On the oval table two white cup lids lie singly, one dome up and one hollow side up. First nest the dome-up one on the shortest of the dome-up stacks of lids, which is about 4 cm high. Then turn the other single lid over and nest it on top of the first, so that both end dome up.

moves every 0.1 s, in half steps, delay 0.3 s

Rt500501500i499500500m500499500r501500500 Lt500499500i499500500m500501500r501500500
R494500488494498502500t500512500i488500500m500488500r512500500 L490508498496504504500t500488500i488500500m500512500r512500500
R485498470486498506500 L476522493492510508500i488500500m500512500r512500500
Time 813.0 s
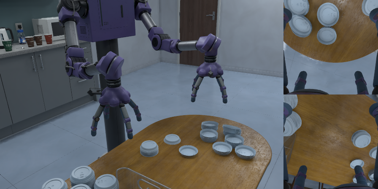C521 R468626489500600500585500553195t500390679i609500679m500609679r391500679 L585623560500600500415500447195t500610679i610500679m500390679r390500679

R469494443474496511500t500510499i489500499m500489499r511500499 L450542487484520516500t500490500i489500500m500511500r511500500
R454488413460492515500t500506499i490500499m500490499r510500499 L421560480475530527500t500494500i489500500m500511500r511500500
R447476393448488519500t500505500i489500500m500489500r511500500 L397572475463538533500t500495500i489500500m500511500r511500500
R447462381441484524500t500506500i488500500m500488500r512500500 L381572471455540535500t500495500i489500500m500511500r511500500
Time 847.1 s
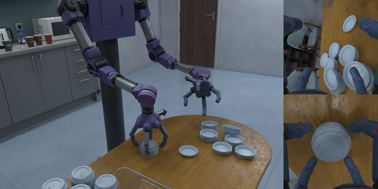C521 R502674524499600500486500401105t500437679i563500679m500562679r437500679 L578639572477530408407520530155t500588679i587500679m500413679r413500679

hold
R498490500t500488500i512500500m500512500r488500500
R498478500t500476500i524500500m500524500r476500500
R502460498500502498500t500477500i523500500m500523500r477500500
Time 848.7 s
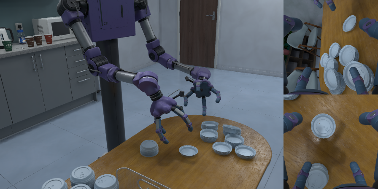C521 R541645513552584485434529431155t500412679i587500679m500587679r413500679 L578639572477530408407520530155t500588679i587500679m500413679r413500679

R534496485505518476500
R506530482502510486500
R494556486500504494500
R504568504
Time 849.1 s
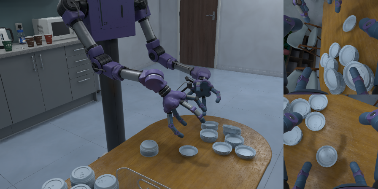C521 R555638511566572477429549449155t500412679i587500679m500587679r413500679 L578639572477530408407520530155t500588679i587500679m500413679r413500679

R518560518
R525542521
R518526518
R510512512
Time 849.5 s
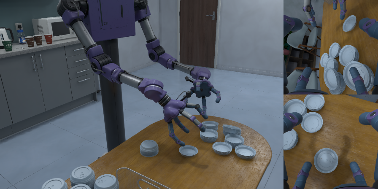C521 R557650511568570476430551450155t500412679i587500679m500587679r413500679 L578639572477530408407520530155t500588679i587500679m500413679r413500679

hold
hold
hold
R500506500
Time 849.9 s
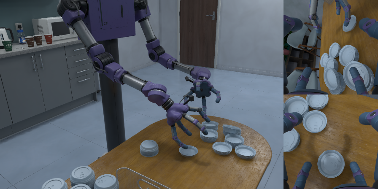C521 R560653514568570476430551450155t500412679i587500679m500587679r413500679 L578639572476530408407520530155t500588679i587500679m500413679r413500679

R500514498
R502528498
R504540496
R504548498
R504544498
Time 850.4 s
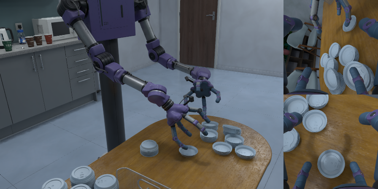C521 R560656513568570476430551450155t500412679i587500679m500587679r413500679 L578639572477530408407520530155t500588679i587500679m500413679r413500679

R502532500
R500518498
R500508500
hold
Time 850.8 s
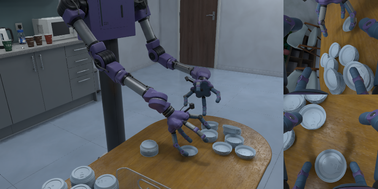C521 R560665513568570476430551450155t500412679i587500679m500587679r413500679 L578639572477530408407520530155t500588679i587500679m500413679r413500679

hold
hold
R500500500
R500504500
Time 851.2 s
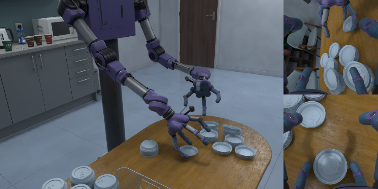C521 R560667513568570476430551450155t500412679i587500679m500587679r413500679 L578639572476530408407520530155t500588679i587500679m500413679r413500679

R500508500
R500510500
R500510500
R500512500
R500512500
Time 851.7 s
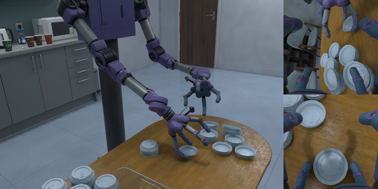C521 R561668513568570476430551450155t500412679i587500679m500587679r413500679 L578639572477530408407520530155t500588679i587500679m500413679r413500679

R500500500
Rm499502500
hold
hold
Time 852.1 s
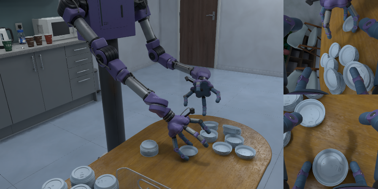C521 R561669513567570476430550450155t500412679i587500679m501586679r413499679 L578639572477530408407520530155t500588679i587500679m500413679r413500679

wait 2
R496500502500500498500
R494498504
R494498502
hold
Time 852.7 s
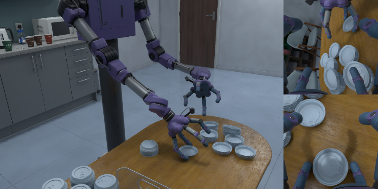C521 R561669513568570476430551450156t500412679i587500679m500587679r413500679 L578639572476530408407520530155t500588679i587500679m500413679r413500679

hold
hold
R500498500
hold
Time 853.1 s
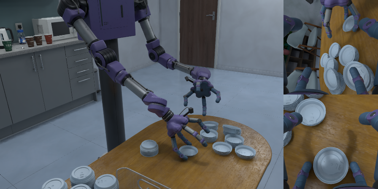C521 R560669513568569476430551450156t500412679i587500679m500588679r413500679 L578639572476530408407520530155t500588679i587500679m500413679r413500679

R500498500
hold
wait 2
Rm500494501r506500501
hold
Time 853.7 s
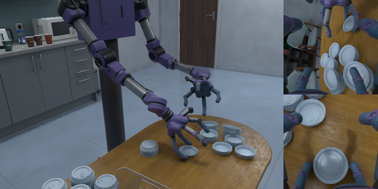C521 R560668513568569476430551450156t500412679i587500679m500588679r413500679 L578639572476530408407520530155t500588679i587500679m500413679r413500679

Rm500494501r506500501
Rm500494500r506500500
hold
Rm500496500r504500500
Rm500496500r503500500
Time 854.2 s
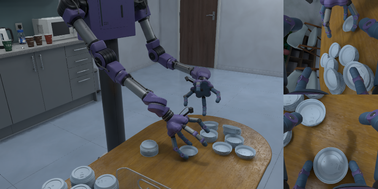C521 R560668513568569476430551450150t500412679i587500679m500581680r419500680 L578639572476530408407520530155t500588679i587500679m500413679r413500679

Rm500495500r504501500
Rm499495500r505501500
Rm498495500r505502500
Rm497495500r505503500
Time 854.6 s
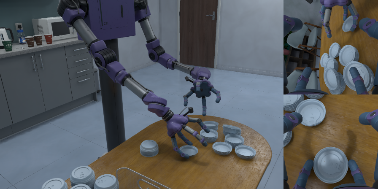C521 R560668513568569476430551450146t500412679i587500679m501578680r422499680 L578639572476530408407520530155t500588679i587500679m500413679r413500679

Rm496495500
Rr505504500 L502498498
L514488494496496498500
L530476485490488494500
R500492500 L553456477482478490500
R500484502 L573440470476470489500
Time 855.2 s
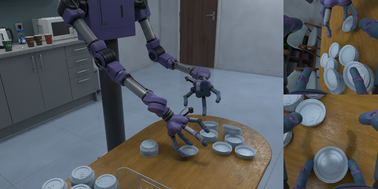C521 R560668513568569476430551450145t500412679i587500679m501577680r423499679 L579638571477530407407521530155t500588679i587500679m500413679r413500679

R498476512500494500500 L583436474476466487500
R497474526500484500500 L588438480478464489500
R491480546500470500500 L598438489480458491500
R490488564500456498500 L610438497480452493500
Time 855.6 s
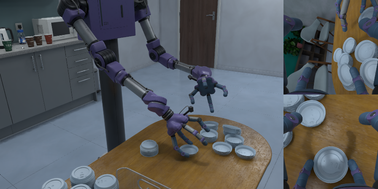C521 R560666514568569476430551449145t500412679i587500679m501577680r423500679 L592627566495518402405530511155t500587679i587500679m500413679r413500679

R488494574500448498500 L616444509484446494500
R488498576502448500500 L617454519488444498500
R488500564502456500500 L593472524492454502500
R491500548502466500500 L565490524496466504500
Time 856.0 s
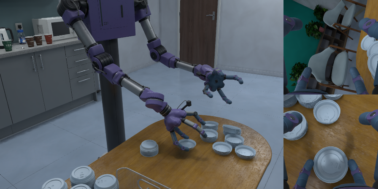C521 R558662525572569493445551433145t500412679i587500679m501577680r423500679 L615614564525503403409535477155t500587679i587500679m500413679r413500679

R493500538502472500500 L549498523500472506500
R495500538502474500500 L545496521500474506500
R495502538500474500500 L545494519500474506500
R493502550500466500500 L555512531504466514500
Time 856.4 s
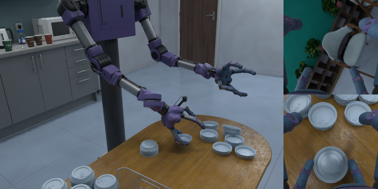C521 R556662539571569515467551420145t500412679i587500679m501577680r423500680 L634609570552499415419532450155t500587679i587500679m500413679r413500679

R490500566502454500500 L571534546513456528500
R492502564502456500500 L561546546517458534500
R495506548502468500500 L533550535517470532500
R495510534502476500500 L513550526517480530500
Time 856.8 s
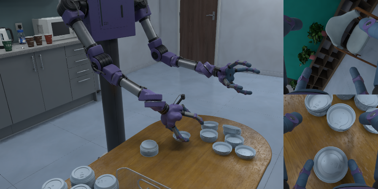C521 R554662549565569530486550415145t500412679i587500679m501577680r423500680 L646611576569507428430527434155t500587679i587500679m500413679r413500679

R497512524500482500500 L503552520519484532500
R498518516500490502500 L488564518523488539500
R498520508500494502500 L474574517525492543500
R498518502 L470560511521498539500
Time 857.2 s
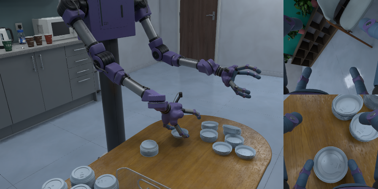C521 R552664559557569545506551414145t500412679i587500679m501577680r423500679 L654622584578532446438521424155t500587679i587500679m500413679r413500679

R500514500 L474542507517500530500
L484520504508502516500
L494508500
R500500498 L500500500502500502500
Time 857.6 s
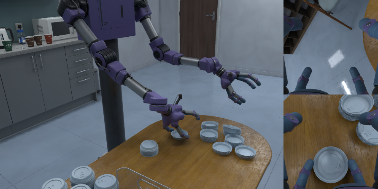C521 R552668561555569547509551414145t500412679i587500679m501577680r423500680 L648636587567560456437516424155t500587679i587500679m500413679r413500679

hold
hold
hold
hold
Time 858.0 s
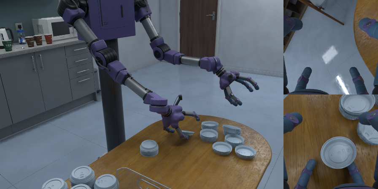C521 R552668561555569547509551414141t500412679i587500679m497572680r428503680 L646638587564564458435515425155t500587679i587500679m500413679r413500679

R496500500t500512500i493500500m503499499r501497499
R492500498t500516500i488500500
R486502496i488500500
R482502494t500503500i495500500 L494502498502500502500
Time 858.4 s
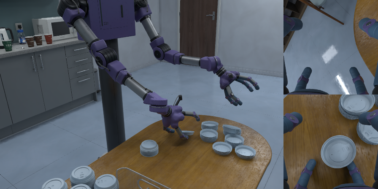C521 R552668561555569547509551414140t500412679i587500679m497572680r428503679 L646638587564565458435515425155t500587679i587500679m500413679r413500679

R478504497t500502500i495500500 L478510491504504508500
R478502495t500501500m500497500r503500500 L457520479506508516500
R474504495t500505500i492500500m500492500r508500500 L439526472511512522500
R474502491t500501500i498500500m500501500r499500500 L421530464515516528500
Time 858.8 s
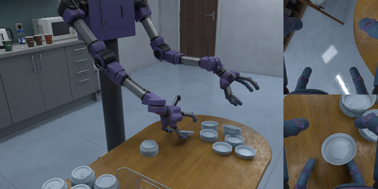C521 R549669560555569547509551414125t500426679i576500679m500571679r429500679 L645639587563566458435515425155t500587679i587500679m500413679r413500679

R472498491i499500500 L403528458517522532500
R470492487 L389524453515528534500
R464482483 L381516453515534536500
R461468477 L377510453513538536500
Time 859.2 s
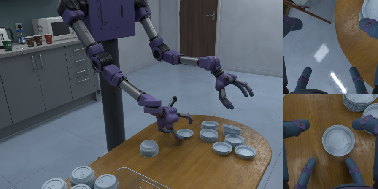C521 R543669559555570547509551414119t500429679i571500679m500568679r432500679 L630645581546579459426509434155t500587679i587500679m500413679r413500679

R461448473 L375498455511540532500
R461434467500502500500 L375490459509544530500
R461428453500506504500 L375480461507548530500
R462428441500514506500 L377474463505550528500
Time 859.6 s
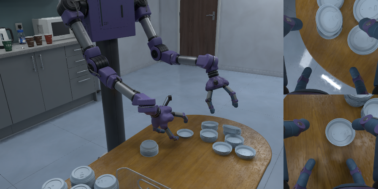C521 R535664555555570546509551414123t500429679i571500679m500571679r428500679 L604648571516590460411495455155t500587679i587500679m500413679r413500679

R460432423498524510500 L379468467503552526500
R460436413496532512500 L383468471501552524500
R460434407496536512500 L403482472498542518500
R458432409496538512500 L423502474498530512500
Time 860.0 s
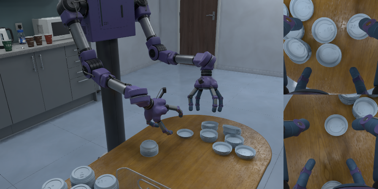C521 R527649544556572541500550413123t500429679i571500679m500572679r428500679 L576644563484592464403479487155t500587679i587500679m500413679r413500679

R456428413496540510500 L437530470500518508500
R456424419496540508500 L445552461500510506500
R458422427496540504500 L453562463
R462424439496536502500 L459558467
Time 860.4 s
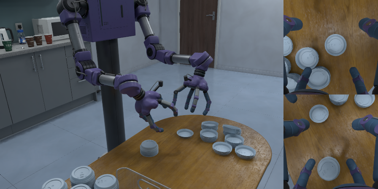C521 R518634523558578523472546416123t500429679i571500679m500572679r428500679 L556642557465589470406468514155t500587679i587500679m500413679r413500679

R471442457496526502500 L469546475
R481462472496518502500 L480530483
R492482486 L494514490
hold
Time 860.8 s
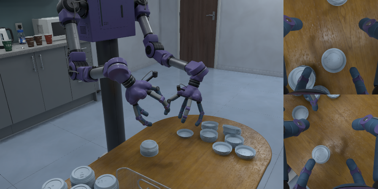C521 R509618508559581505448542426123t500429679i571500679m500572679r428500679 L546654550462588471408466517155t500587679i587500679m500413679r413500679

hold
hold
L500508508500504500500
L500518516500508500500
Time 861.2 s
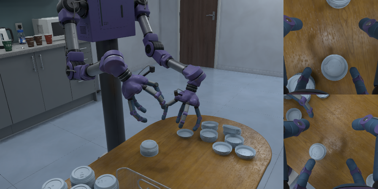C521 R507615505558581500443541429123t500429679i571500679m500572679r428500679 L544657548463588471407466517155t500587679i587500679m500413679r413500679

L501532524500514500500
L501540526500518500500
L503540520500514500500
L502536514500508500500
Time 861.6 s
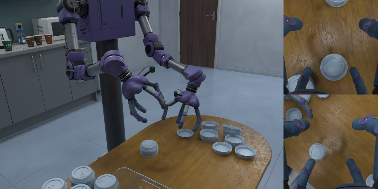C521 R508615505559581500443541429123t500429679i571500679m500572679r428500679 L544660550462588473408466521155t500587679i587500679m500413679r413500679

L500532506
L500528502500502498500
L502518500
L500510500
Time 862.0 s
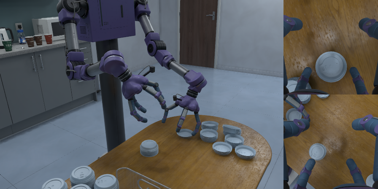C521 R508615505558581500443541428123t500429679i571500679m500572679r428500679 L544668555459588476410466529155t500587679i587500679m500413679r413500679

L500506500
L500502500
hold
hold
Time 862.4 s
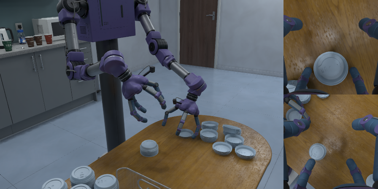C521 R508615505559581500443541428123t500429679i571500679m500572679r428500679 L544672555460588476410467529155t500587679i587500679m500413679r413500679

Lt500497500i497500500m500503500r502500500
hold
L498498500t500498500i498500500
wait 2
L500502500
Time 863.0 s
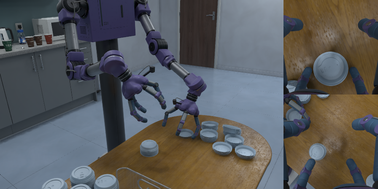C521 R508615505559581500443541428123t500429679i571500679m500572679r428500679 L544672555460588476410467529150t500585679i585500679m500415679r414500679

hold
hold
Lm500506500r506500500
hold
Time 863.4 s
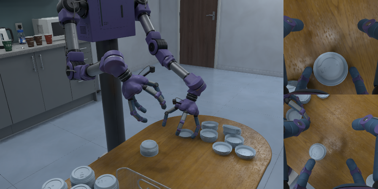C521 R508615505559581500443541428123t500429679i571500679m500572679r428500679 L544672555460588476410467529150t500585679i585500679m500415679r415500679

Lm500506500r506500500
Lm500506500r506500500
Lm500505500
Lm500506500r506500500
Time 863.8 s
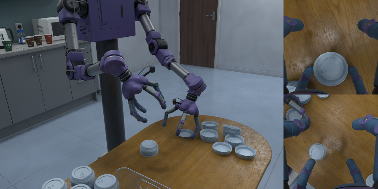C521 R508615505559581500443541428123t500429679i571500679m500572679r428500679 L544672555460588476410467529145t500585679i585500679m500420679r420500679

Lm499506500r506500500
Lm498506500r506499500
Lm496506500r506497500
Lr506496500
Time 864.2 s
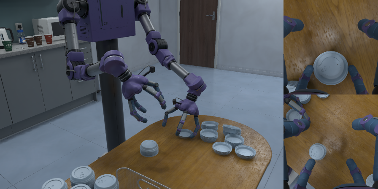C521 R508615505559581500443541428123t500429679i571500679m500572679r428500679 L544672555460588476410467529142t500585679i585500679m502424679r423501679

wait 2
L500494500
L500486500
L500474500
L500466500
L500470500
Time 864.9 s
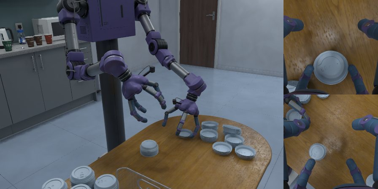C521 R508615505559581500444541428123t500429679i571500679m500572679r428500679 L544671555460588476410467530141t500585679i585500679m501424679r424502679

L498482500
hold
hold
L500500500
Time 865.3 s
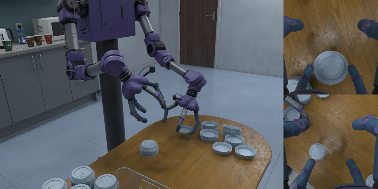C521 R508615505559581500444541428123t500429679i571500679m500572679r428500679 L544665555460589476410467529141t500585679i585500679m501424679r424502679

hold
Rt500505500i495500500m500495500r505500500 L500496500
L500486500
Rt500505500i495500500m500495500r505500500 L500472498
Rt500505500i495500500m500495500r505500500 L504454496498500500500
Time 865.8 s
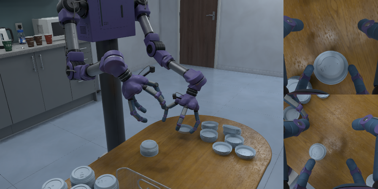C521 R508615505559581500443541428123t500429679i571500679m500572679r428500679 L544664555460588476410467529141t500585679i585500679m501424679r424502679

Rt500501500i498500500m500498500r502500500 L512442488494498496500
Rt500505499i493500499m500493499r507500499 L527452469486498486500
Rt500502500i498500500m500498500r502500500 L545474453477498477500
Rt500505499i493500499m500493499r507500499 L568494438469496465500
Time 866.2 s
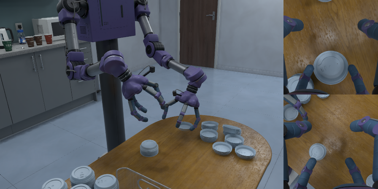C521 R508615505559581501444541429111t500435679i565500679m500566679r434500679 L545656554461588475410468529141t500585679i585500679m501424679r424502679

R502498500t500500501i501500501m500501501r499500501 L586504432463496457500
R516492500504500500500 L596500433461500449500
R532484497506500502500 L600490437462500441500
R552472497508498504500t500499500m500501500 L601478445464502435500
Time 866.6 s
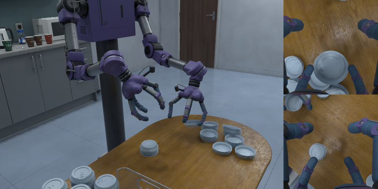C521 R508615505559581500443541428102t500439678i560500678m500561678r439500678 L557652542479588458405492531141t500585679i585500679m501424679r424502679

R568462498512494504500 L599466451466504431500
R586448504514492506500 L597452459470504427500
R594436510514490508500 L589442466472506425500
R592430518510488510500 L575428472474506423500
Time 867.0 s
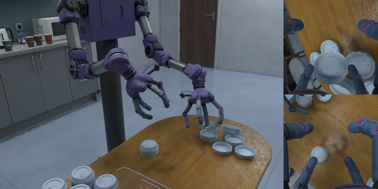C521 R516610505557582505444544430106t500437679i562500679m500563679r437500679 L579648528513576436413539529141t500585679i585500679m501424679r424502679

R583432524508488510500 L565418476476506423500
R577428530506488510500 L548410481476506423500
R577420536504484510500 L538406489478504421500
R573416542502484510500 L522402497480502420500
